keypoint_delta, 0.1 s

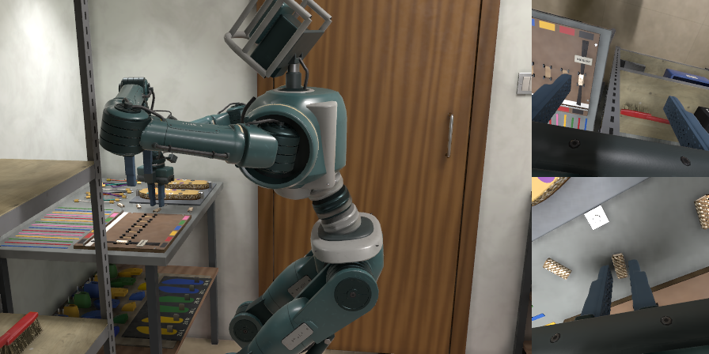R -357 552 1756, 0 100 0, 94 0 -34, 21. L -312 351 1345, 0 100 0, -12 0 -99, 110. Base. Camera 582, 0 26 97, 100 0 0

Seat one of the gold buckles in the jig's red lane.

R501504500498500500499500501 L500500500
